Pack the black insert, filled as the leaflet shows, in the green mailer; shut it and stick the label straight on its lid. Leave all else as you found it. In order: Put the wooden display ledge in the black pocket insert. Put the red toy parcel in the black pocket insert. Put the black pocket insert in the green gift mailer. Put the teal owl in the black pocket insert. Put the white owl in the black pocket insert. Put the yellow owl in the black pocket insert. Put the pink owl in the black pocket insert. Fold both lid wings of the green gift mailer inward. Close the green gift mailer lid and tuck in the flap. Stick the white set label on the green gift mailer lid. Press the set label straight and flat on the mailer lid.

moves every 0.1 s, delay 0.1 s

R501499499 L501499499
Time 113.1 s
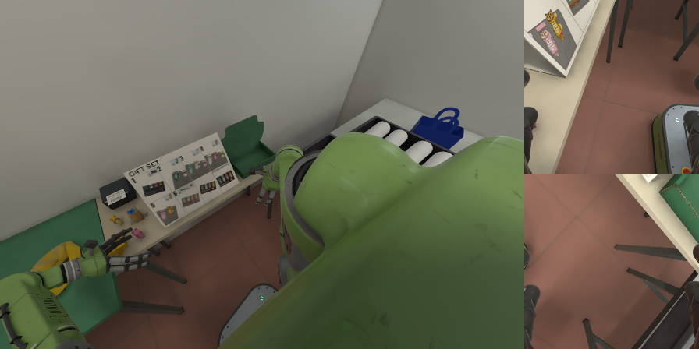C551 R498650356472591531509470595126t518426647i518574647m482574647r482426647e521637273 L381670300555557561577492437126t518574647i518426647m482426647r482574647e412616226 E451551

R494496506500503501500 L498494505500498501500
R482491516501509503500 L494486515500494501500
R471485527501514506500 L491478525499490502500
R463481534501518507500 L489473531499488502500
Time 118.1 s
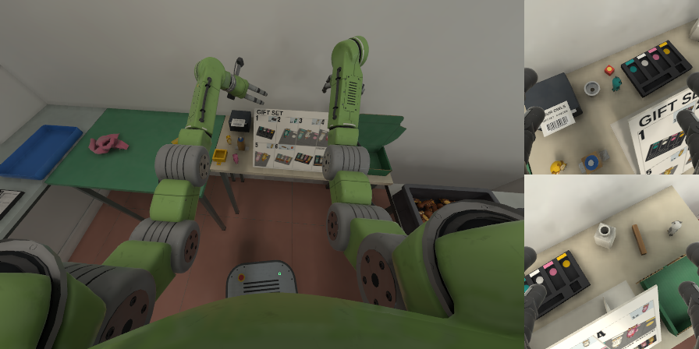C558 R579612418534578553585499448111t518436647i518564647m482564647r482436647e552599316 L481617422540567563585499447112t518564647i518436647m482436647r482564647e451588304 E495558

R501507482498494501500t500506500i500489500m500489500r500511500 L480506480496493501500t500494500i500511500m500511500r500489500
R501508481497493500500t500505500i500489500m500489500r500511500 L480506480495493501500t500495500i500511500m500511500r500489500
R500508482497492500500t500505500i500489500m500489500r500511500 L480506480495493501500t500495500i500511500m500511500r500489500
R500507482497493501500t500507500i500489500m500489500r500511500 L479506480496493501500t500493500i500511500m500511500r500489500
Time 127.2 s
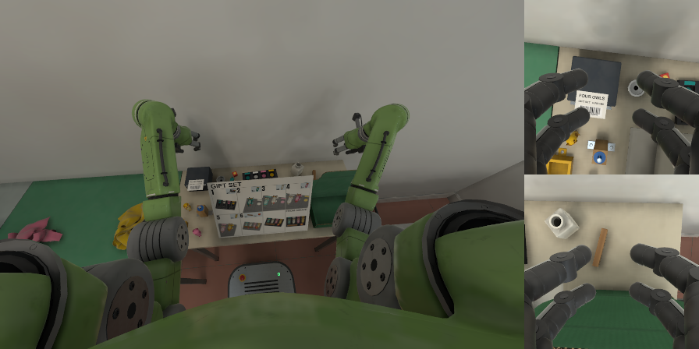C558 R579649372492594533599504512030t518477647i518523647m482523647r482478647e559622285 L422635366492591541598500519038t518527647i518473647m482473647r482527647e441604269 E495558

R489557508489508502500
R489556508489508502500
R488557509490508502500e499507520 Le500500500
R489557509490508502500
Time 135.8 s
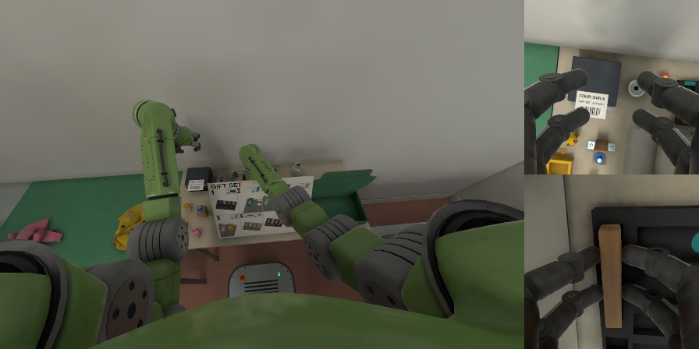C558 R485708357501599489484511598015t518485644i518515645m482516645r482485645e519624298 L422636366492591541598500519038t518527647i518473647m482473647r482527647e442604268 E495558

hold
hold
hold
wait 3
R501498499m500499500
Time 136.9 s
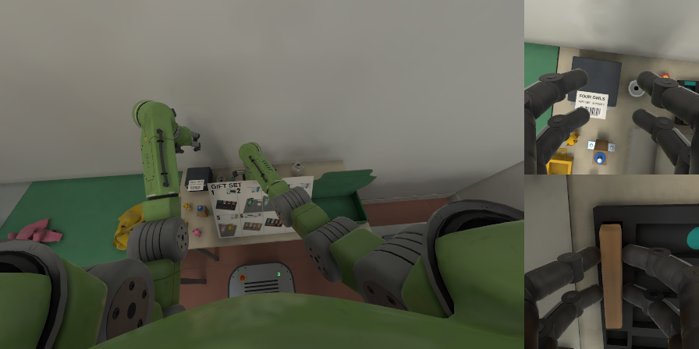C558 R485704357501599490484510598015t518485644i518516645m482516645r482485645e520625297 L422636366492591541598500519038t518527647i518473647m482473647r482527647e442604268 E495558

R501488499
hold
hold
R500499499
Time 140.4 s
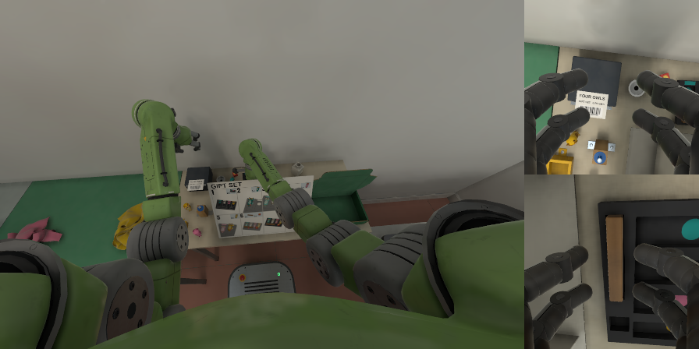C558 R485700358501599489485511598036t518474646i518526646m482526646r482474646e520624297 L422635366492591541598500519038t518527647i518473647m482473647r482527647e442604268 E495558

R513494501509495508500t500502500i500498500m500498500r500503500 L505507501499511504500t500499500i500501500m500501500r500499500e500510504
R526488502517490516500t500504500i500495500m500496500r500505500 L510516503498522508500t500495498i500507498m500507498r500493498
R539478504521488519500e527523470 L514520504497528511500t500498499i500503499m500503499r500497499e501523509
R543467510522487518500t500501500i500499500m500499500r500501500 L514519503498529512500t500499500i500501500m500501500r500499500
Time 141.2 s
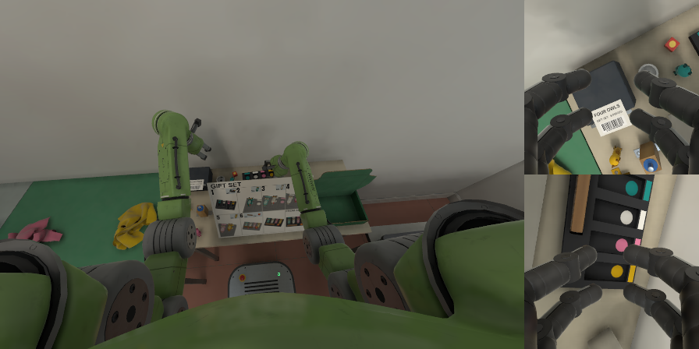C558 R510679367463588529464458583022t518480646i518518645m482518645r482483646e542636273 L429649370495592539587523456034t518525646i518475647m482475647r482525647e442615272 E495558

R543456511516490506500m500502501 L509517502498524510500
R545456508515491504500t500498501 L510516501498524509500
R546457504514491503500i500502501 L510516500498525509500
R546458501513492502500 L510516500498525510500
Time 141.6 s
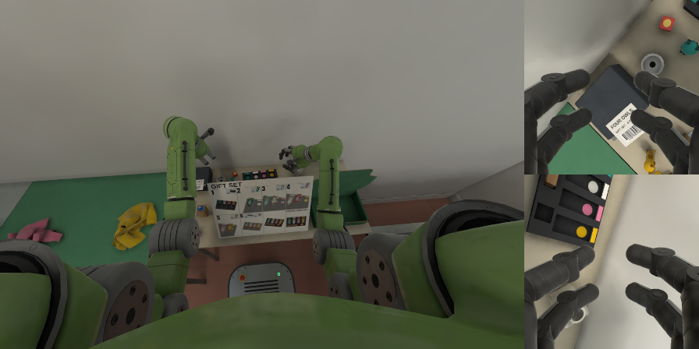C558 R528660371452577541458438567025t518479647i518520646m482520646r482480646e549635272 L433657371496593537562531428034t518525647i518475647m482475647r482525647e444618272 E495558

R547460498513492501500 L511517501499525510500
R548462495513491500500 L511518501498525510500
R549465490512491499500 L510518500498526510500
R550469485511491498500 L510518500498527510500
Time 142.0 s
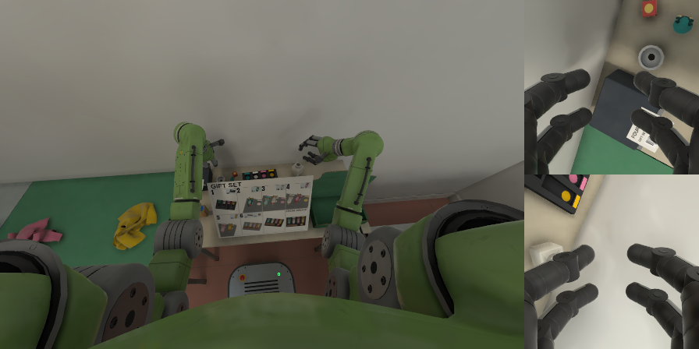C558 R548644369446569549451427548025t518479647i518521647m482520646r482480646e555632273 L438664371496593536526535410034t518525647i518475647m482475647r482525647e445621273 E495558

R551474479510491496500 L510519500498528510500
R552479475509491495500 L511519500498528511500
R552488471507491493500 L511519501497528511500
R551496468506490492500 L511519501497527510500
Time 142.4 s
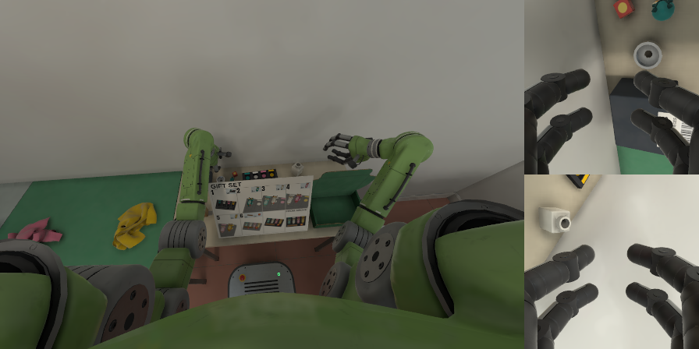C558 R570636360444566551441426531025t518479647i518521647m482520646r482480646e563628272 L442673372496594534483533407034t518525647i518475647m482475647r482525647e446623274 E495558

R549506465504490491500 L510518502497527510500
R547513464502490490500e519501498 L510518502498526509500e502501504
R543522465500490489500e515497496 L509517503498524509500e504505506
R540529467499490488500e510490494 L509516503498522508500e504508508
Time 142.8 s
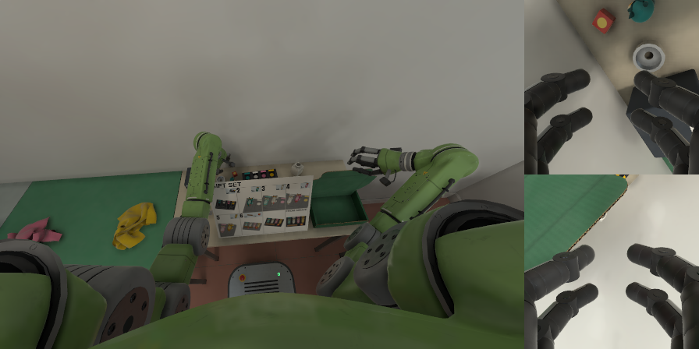C558 R590640346447571547428433518025t518479647i518521647m482520646r482480646e570626270 L446680373495595531446524419034t518525647i518475647m482475647r482525647e448624276 E495558

R535536468496490488500e506489494 L509514505498521508500
R532541469495490487500e506495496 L507515505498520507500
R529545473493490486500e504499498 L507514505498518506500
R526548476492490485500e502502500 L507512506498516506500
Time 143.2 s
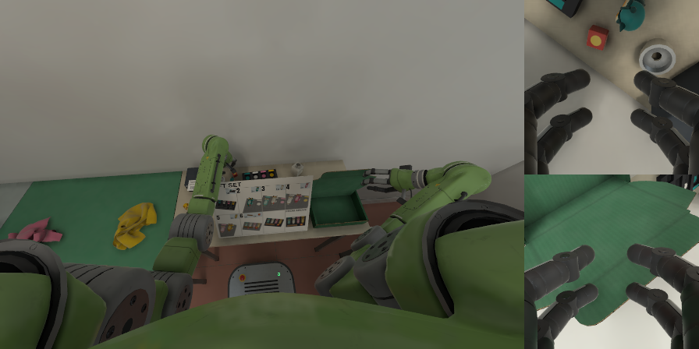C558 R604658334454581535415448510025t518479647i518520647m482520646r482480646e572624268 L450687376494595530423514437034t518525647i518475647m482475647r482525647e449626280 E495558

R524551479489489483500 L507512507497515506500
R522553482487489482500 L506512508498514505500
R519553487484489480500 L507513509498513505500
R515552491481488478500 L508514508498512505500
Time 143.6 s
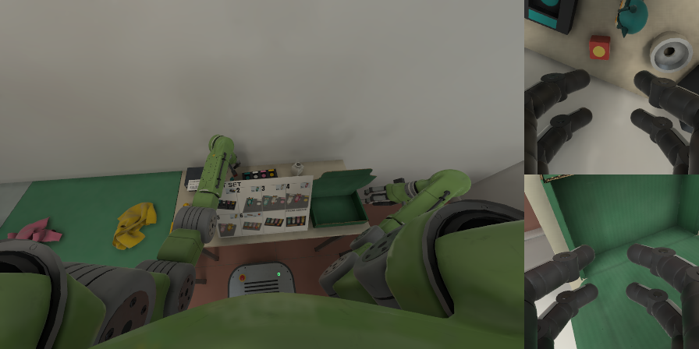C558 R614679326471595514405470502025t518479647i518520647m482520646r482480646e572630270 L453692380492596527411505454034t518525647i518475647m482475647r482525647e451625286 E495558

R510541495478487476500 L507513508498509504500
R506528498477488476500 L506512506498506503500
R502514500484492482500 L504508503
R500504500493497491500 L501503500500501500500
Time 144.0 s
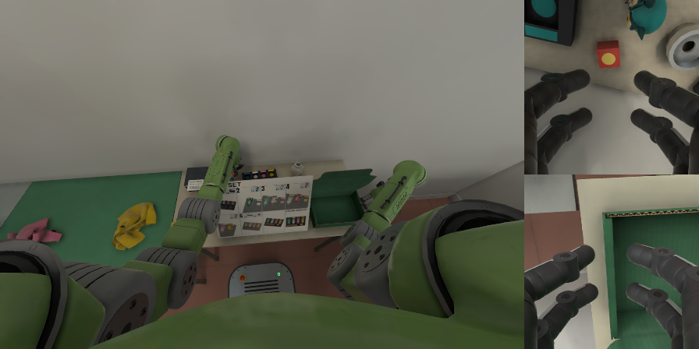C558 R619692324499599484400498491025t518479647i518520647m482520646r482480646e569635275 L456697382490596525407500463034t518525647i518475647m482475647r482525647e453623290 E495558

R499500498
hold
hold
hold
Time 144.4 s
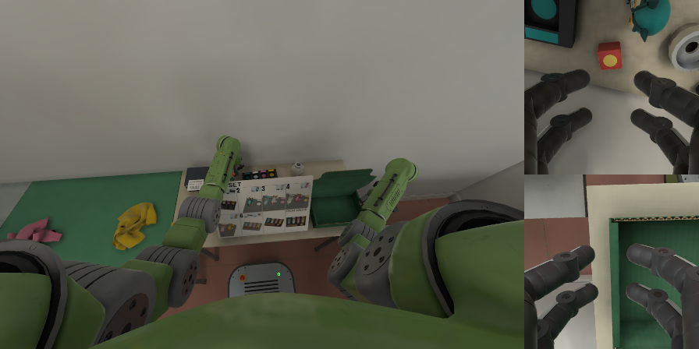C558 R619693324502598483400500490025t518479647i518520647m482520646r482480646e568636276 L456697383490596525407500463034t518525647i518475647m482475647r482525647e453623291 E495558

R498499500
R497499500 L499500500
hold
hold
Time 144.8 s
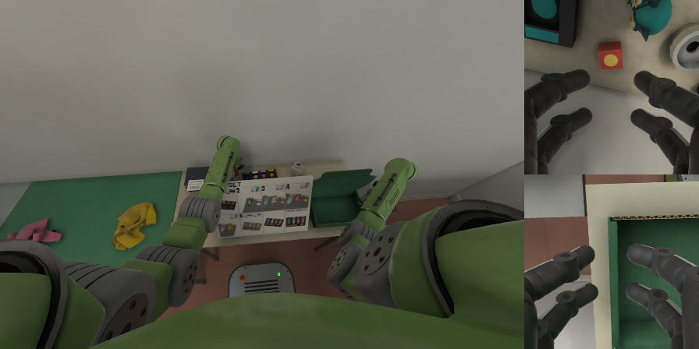C558 R619693324502598483400500490025t518479647i518520647m482520646r482480646e568636276 L456698383490596525407500463034t518525647i518475647m482475647r482525647e453623291 E495558

L499499498
hold
L499503500
L498511503500501500500
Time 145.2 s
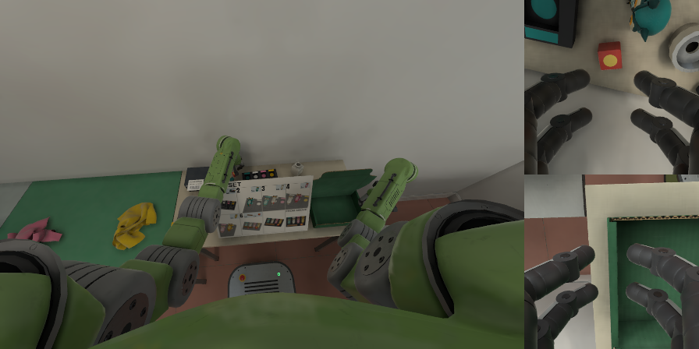C558 R619693324502598483400500490025t518479647i518520647m482520646r482480646e568636276 L456698383490596525407500463034t518525647i518475647m482475647r482525647e453623291 E495558

L497517505
L498517505
L498515503
L499512501
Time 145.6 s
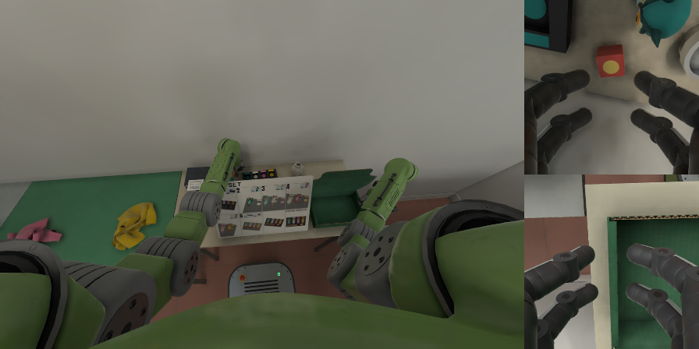C558 R619693324502598483400500490025t518479647i518520647m482520646r482480646e568636276 L455705385490596525407500464034t518525647i518475647m482475647r482525647e453622295 E495558

L499510499
L499509499
R499499499 L499508499
hold
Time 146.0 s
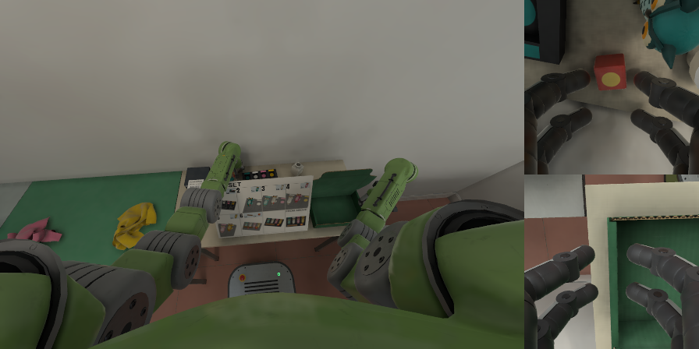C558 R619693324502598483400500491025t518479647i518520647m482520646r482480646e568636276 L455710385490596525407500464034t518525647i518475647m482475647r482525647e453622297 E495558

hold
hold
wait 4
L500499498
hold
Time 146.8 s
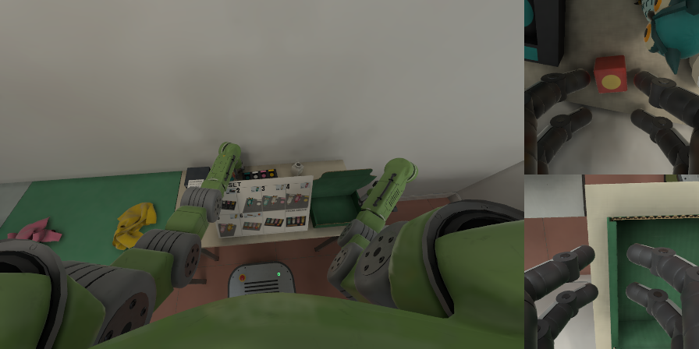C558 R619693324502598483400500490025t518479647i518520647m482520646r482480646e568636276 L455710385490596525407500464034t518525647i518475647m482475647r482525647e453622297 E495558

hold
hold
Lt500496500i500505500m500505500r500495500
Lt500495500
Lt500495500i500505500m500505500r500495500
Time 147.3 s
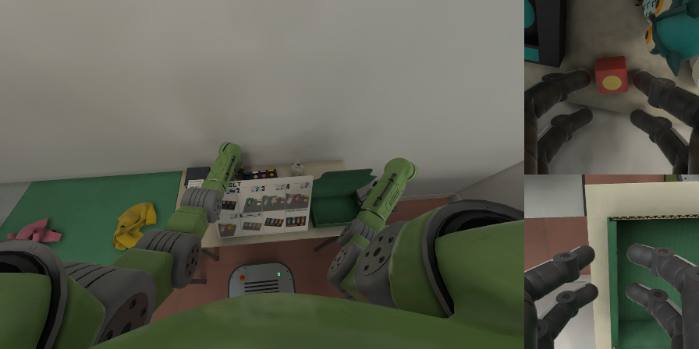C558 R619693324502598483400500490025t518479647i518520647m482520646r482480646e568636276 L455710385490596525407500464028t518522647i518478647m482478647r482522647e453622297 E495558

Lt500495500i500505500m500505500r500495500
Lt500498500i500502500m500502500r500498500
Lt500489496i500517494m500517494r500483494
Lt500476488i500534482m500533482r500467482
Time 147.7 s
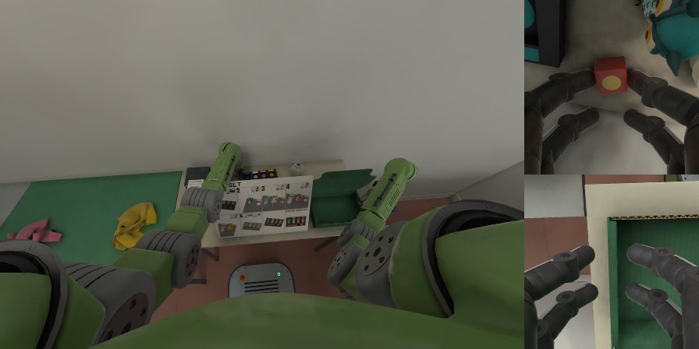C558 R619693324502598483400500490025t518479647i518520647m482520646r482480646e568636276 L455710385490596525407500464021t518518646i518481647m482484646r482516646e453622297 E495558

L499499499t500468482i500544472m500541473r500459473
Lt500472485i500539476m500526483r500474483
Lt500473486i500538478m500524485r500476486
Lt500475488i500536480m500522487r500478488
Li500535481m500521488r500479488
Lt500476489i500534482m500520489r500480489
L499494498t500478490i500532484m500519490r500482490
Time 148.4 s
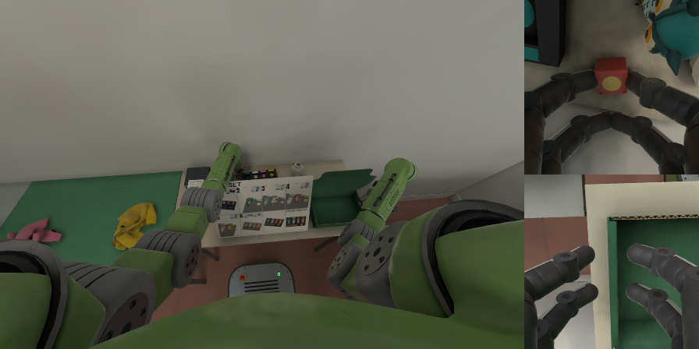C558 R619693324502598483400500490025t518479647i518520647m482520646r482480646e568636276 L455710385490596525407500464018t518517645i518483646m482495641r482505641e453622297 E495558

L499484497t500479491i500531485m500518491r500483491
L502474494500504501500t500480491i500530486m500516491r500484492
L508469492500513502500t500481492i500528487m500515492r500485493
L517470490500522504500t500482492i500527488m500514493r500486493
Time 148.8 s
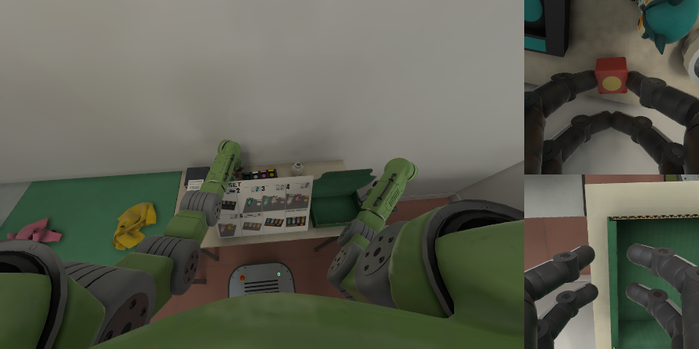C558 R619693324502598482400500490025t518479647i518520647m482520646r482480646e568636276 L456702384490596526405499468018t518517646i518483646m482495642r482506642e453623292 E495558

L529475488499529505500t500483493i500526489m500512494r500487494
L539482486498532505500i500524489r500488494
L544488485497533504500t500484494i500524490m500511495r500489495
L545493484496533503500i500523490m500510495r500490495
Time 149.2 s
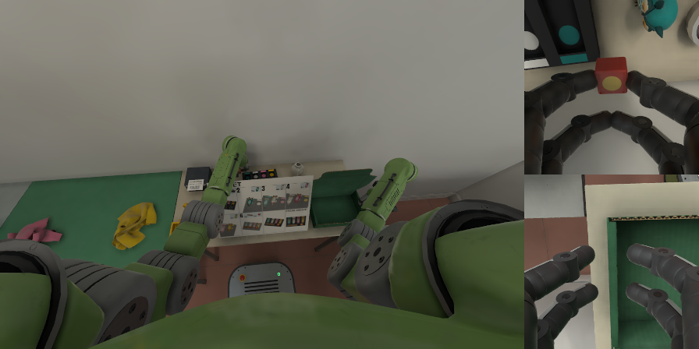C558 R619693324502598483400500491025t518479647i518520647m482520646r482480646e568636276 L469693380495596528401492509019t518517646i518482646m482495642r482506642e457625286 E495558

L544496483497533503500t500485494i500522491m500509495r500491495
L542500482497533502500t500486494i500520492m500508496r500492496
L540503482497533501500t500487495i500519493m500506497r500494497
L538505483496533500500t500488495i500518493
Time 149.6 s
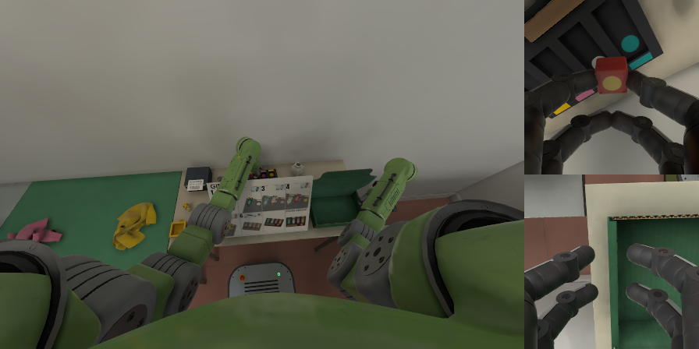C558 R618693324502598483400500490025t518479647i518520647m482520646r482480646e568636276 L488692373503597524416490554019t518517646i518482646m482495642r482506642e462625285 E495558

L537507483496533499500
L536508484497533498500m500506497
L533509484498533496500
L529510486497533495500
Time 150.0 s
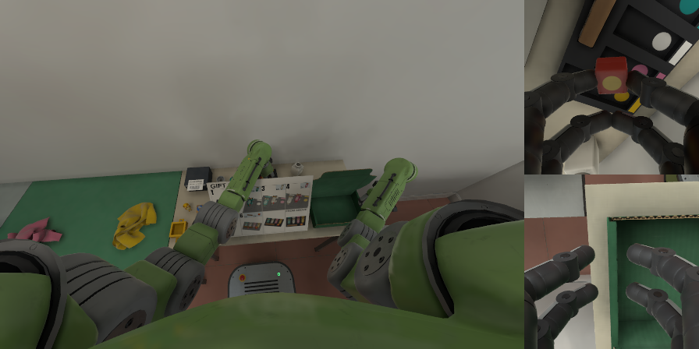C558 R618693324502598483400500490025t518479647i518520647m482520646r482480646e568636276 L504696366514598515451494587019t518517646i518482646m482494643r482506642e466624286 E495558

L524510489497532494500
L517512492498529494500
L508515495499519495500
L502514498499510497500
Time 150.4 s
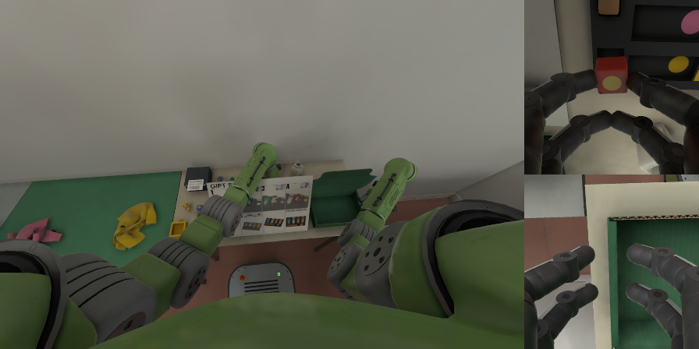C558 R618693324502598483400500490025t518479647i518520647m482520646r482480646e567636276 L514701362525597503492499600019t518517646i518482646m482494643r482506642e468622291 E495558

L499508499
L499502499500501499500
L499499498
hold
